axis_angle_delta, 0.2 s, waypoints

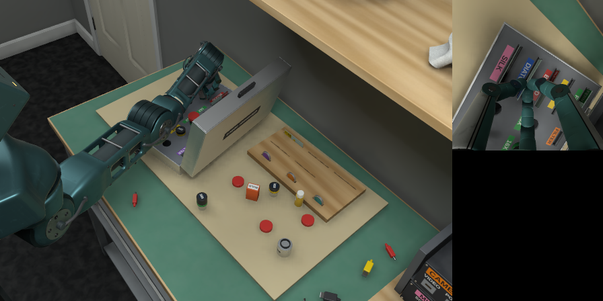R 673 363 925, 33 12 -94, 29 -96 -2, 1, tips 0 -10 153, 7 4 153, -7 4 152. Base. Camera 92 -593 1900, 38 55 -75, 83 -55 1

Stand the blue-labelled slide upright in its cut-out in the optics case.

position: 0.0 0.0 0.0; thumb: 0.0 0.1 -0.1; index: -0.1 0.0 -0.2; middle: 0.1 -0.1 0.0
base: 0.0 0.0 0.0
